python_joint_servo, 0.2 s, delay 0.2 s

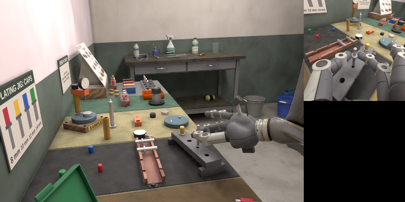R joints -43 76 -13 131 92 -82 142, 484 -77 103, 71 -65 -28, -66 -75 4, 13, tips 0 -19 175, 30 92 177, 0 17 178, -30 92 178. Torso joints 950. Camera 687 592 425, -7 -95 -30, -100 9 -4
arm.servo_j([-0.744, 1.331, -0.221, 2.294, 1.611, -1.429, 2.482])
arm.gripper.move(0.013)
arm.move_thumb(0.000, -0.019, 0.175)
arm.move_index(0.030, 0.092, 0.177)
arm.move_middle(0.000, 0.017, 0.178)
arm.move_ring(-0.030, 0.092, 0.178)
torso.move(0.950)

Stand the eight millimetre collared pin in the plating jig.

arm.servo_j([-0.738, 1.349, -0.217, 2.273, 1.610, -1.420, 2.486])
arm.gripper.move(0.000)
arm.move_thumb(0.000, -0.007, 0.171)
arm.move_index(0.030, 0.094, 0.177)
arm.move_middle(0.000, -0.001, 0.171)
arm.move_ring(-0.030, 0.094, 0.177)
